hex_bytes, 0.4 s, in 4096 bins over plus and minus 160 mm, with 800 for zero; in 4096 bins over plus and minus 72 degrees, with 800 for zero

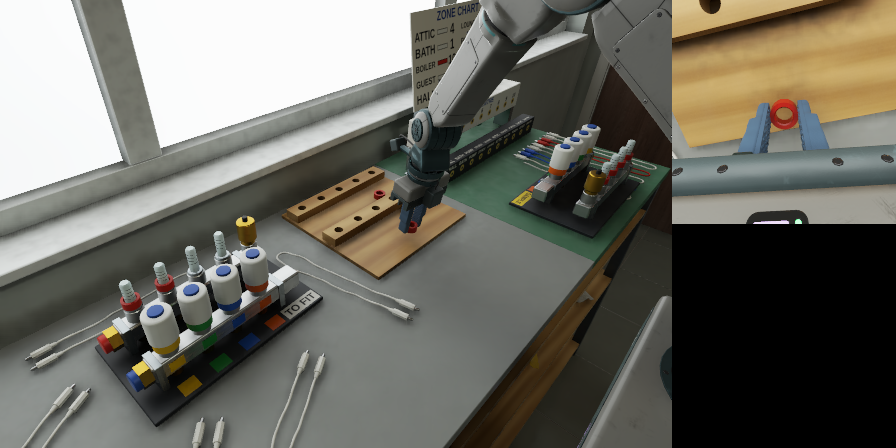R 154 521 736, -9 99 12, 80 0 61, 27. Base. Camera 571, 0 58 82, 100 0 0

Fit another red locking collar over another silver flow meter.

9424A446E815804783C8C800800800
